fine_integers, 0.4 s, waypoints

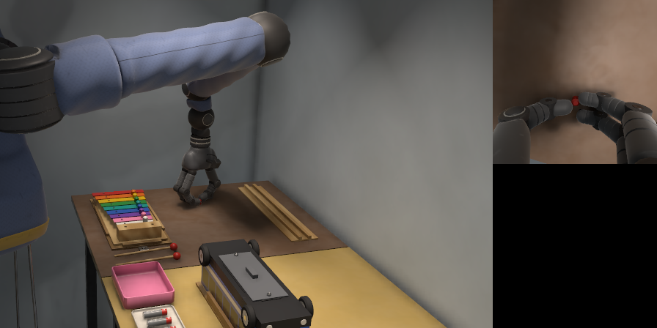R 798 23 4, -1 0 -100, -99 15 1, 7, tips 0 -15 159, 15 15 160, -15 14 160. Base. Camera -525 -1239 719, 74 60 -31, 65 -76 6
79802,2325,424,20491,-23737,-35,694,0,-1521,15882,1517,1475,16012,-1517,1370,16000,0,0,0

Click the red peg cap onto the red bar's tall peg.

79772,2301,423,20500,-23747,-29,459,0,-1459,15874,1517,1353,15996,-1517,1112,15909,3,8,8
